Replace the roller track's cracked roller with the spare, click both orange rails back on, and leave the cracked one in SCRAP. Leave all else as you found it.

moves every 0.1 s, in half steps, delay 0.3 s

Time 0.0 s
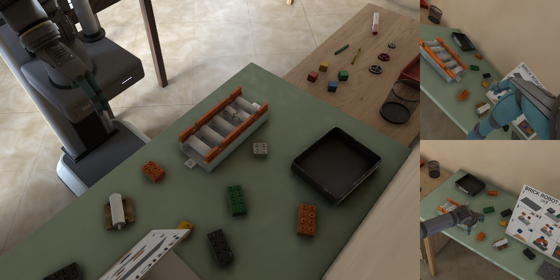C553 R434610366500600500572500430081t513490603i518589604m503590605e381563452

hold
B503498500
B512492500
B525485500
R502502493 B537477500
B545472500
B551467500
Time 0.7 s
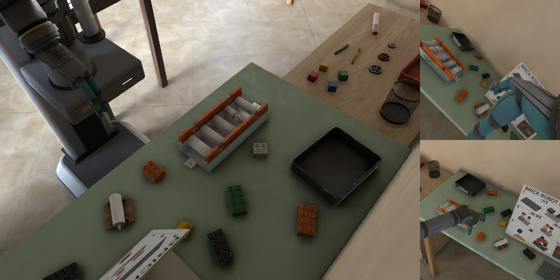C553 R435610363500600499572500430081t513490603i518589604m503590605e381563451

B555466500
B555466500
B552468500
R500500500 B545472500
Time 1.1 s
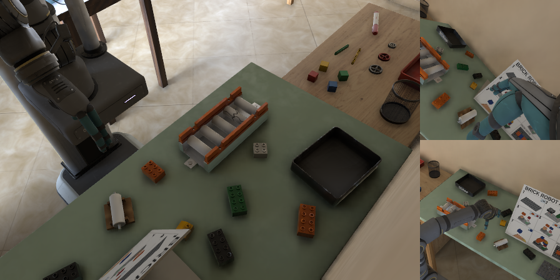C553 R440610341500600500572500430081t513490603i518589604m503590605e386563431

B536477500
B524485500
B511493500
hold
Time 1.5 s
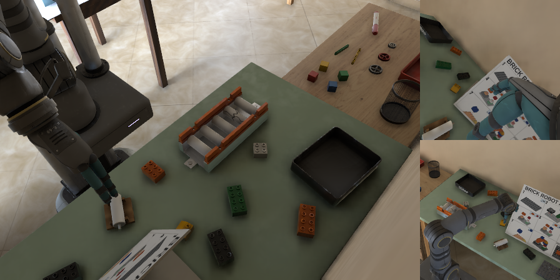C553 R447611316500600500572500430081t513490603i518589604m503590605e393563403

hold
hold
hold
hold
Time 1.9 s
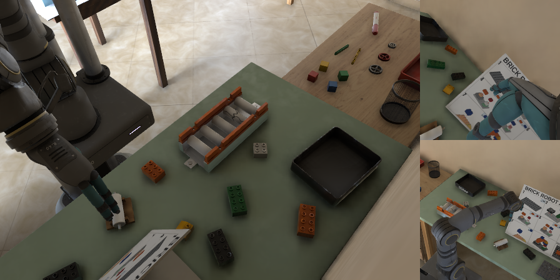C553 R447610313500600500572500430081t513490603i518589604m503590605e393563400

hold
R510504513t500505501i500495501m500495500
R521510527t500510501i500490501m500489500
R539520551t500511501i500488501m500488500
R551528570t500512500i500489500m500488500
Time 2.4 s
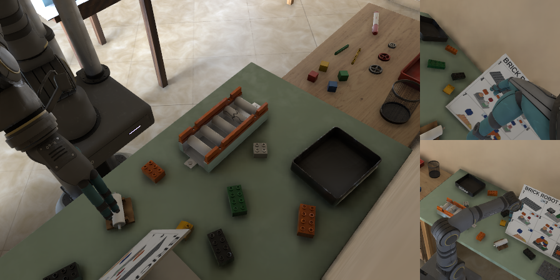C553 R447610313500600500572500430081t513490603i518589604m503589605e393563400

R564534589t500511500i500489500m500488500
R571536599t500511500i500489500m500488500
R574538604t500512500i500489500m500488500
R574540607500502500500t500511500i500488500m500488500
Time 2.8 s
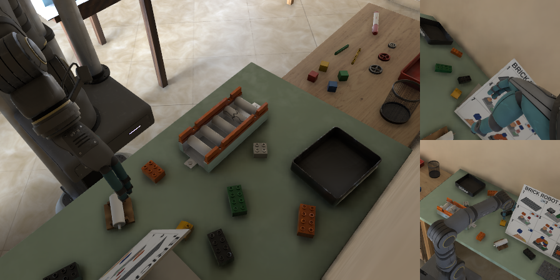C553 R454614322500600500572500430058t513504605i518574606m503575605e392563403

R572540608t500510500i500494500m500495500
R572540608t500503500i500494500m500495500
R569540608t500503500m500497500
R566540611t500504499i500495499m500497499
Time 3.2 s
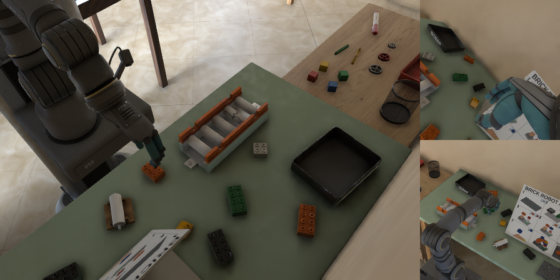C553 R466620340500600499571500430030t513517605i518560606m503560605e389564409

R565540613t501514496i500491497m500495498
R562540613t500502500i500499500m500499500
R561540614t500498501i500503501m500501501
R559540613503502500500i500505501
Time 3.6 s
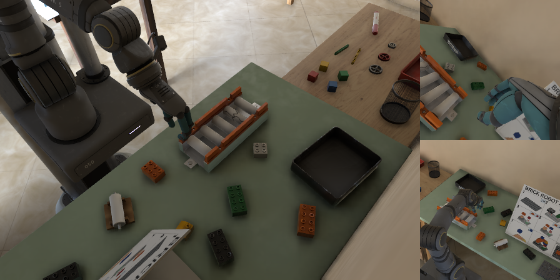C553 R480628361500600499571500430017t513525604i518553605m504555604e391564413

R555542603
R548544587
R532544558
R518540533
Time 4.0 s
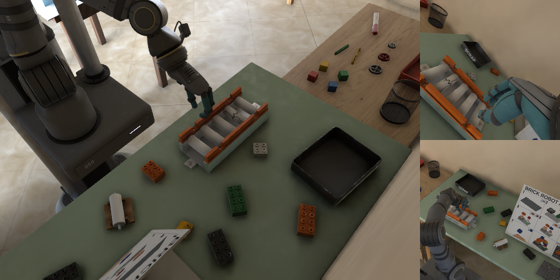C553 R489634378499600499571500429020t513523604i518555605m503556605e395564412

R507528513
hold
hold
R500500497501500499500
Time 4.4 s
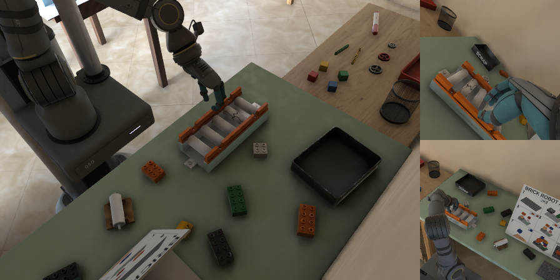C553 R494641388499600500570500429021t513523605i518556605m503556605e401563407

hold
hold
hold
hold
